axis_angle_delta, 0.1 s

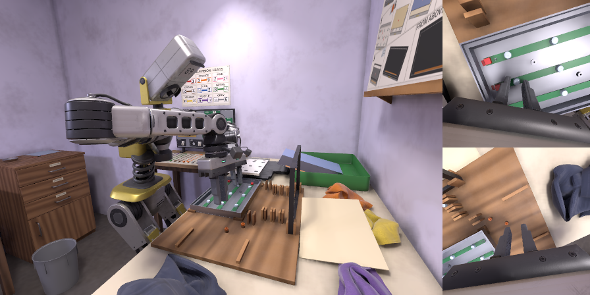R 379 -260 139, 10 -10 -99, -35 -93 6, 21. L 342 127 43, 16 -12 -98, -59 -81 0, 24. Base. Camera 550 -805 401, -28 94 -20, 96 28 -4

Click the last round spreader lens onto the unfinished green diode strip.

right position: 3.1 3.5 -1.2; rotation: -0.27 -0.41 -0.87 9.2
left position: 0.1 1.4 2.9; rotation: 0.27 0.56 0.78 2.5
base: 0.0 0.0 0.0
